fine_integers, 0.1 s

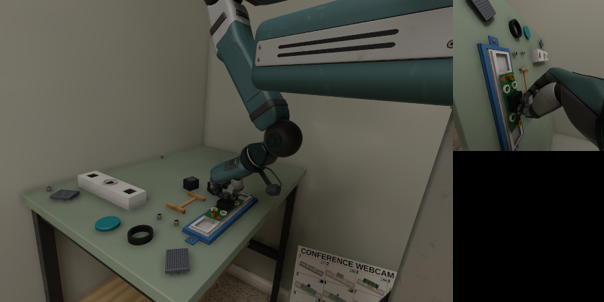R 347 63 860, 39 -33 -86, 66 75 0, 9, tips 15 29 125, 16 63 125, 6 43 74. Base. Camera -107 387 1133, 79 -55 -26, -55 -83 8
34695,6266,86042,9233,24582,-2499,937,1523,2872,12497,1553,6315,12533,592,4302,7400,0,0,0

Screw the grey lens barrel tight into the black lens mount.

34896,6220,86006,12371,25223,-2168,0,1523,3372,12297,1553,6015,12433,592,4302,7100,1,0,3
